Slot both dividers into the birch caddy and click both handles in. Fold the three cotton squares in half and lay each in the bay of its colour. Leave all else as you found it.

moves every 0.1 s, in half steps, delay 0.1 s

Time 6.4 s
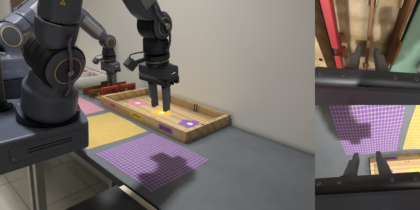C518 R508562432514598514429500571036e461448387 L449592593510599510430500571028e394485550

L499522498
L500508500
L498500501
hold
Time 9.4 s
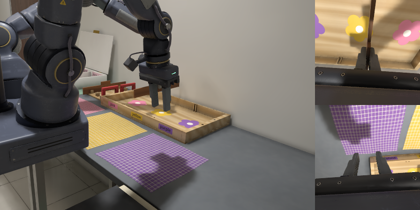C518 R509562432514598514429500571036e461447387 L513573530513598513430500571005e435484516

L562522434
L553530446
L538534461
L527532469
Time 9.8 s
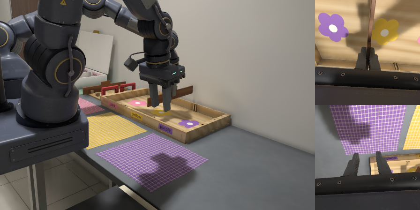C518 R509562432514598514429500571036e461447387 L524578519514598514430500571005e443492509

L514520483502500499500
hold
hold
hold
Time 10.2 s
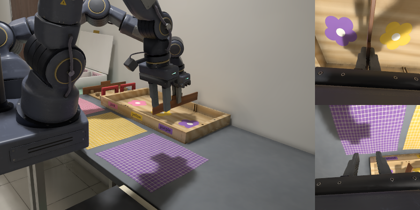C518 R509562432514598514429500571036e461447387 L529583514514598514430500571005e447498505

hold
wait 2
L498496501
hold
hold
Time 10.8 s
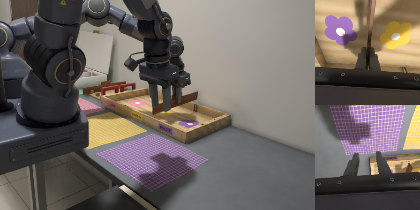C518 R509562432514598514429500571036e461447387 L529582515514598514430500571005e446497506

hold
L496506502
L497512504500498500500
L497514504
L498510501
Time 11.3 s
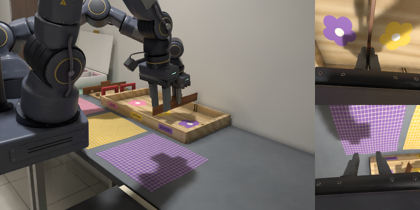C518 R509562432514598514429500571036e461447387 L529584515514598514429500571005e447499506

L495510498
L494510497
L494508497
L495506496498500501500
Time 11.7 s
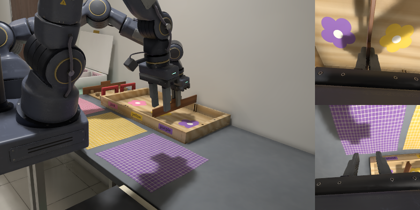C518 R509562432514598514429500571036e461447387 L528587515514598514429500571005e447499506

L496506497496500502500
L497508499496500505500
L498514501496500505500
L498520501496500505500
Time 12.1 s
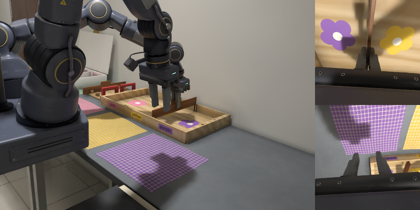C518 R509562432514598514429500571036e461447387 L528589515511599512430500571005e448503506

L498526501
L498530501
L498528501
L498520501
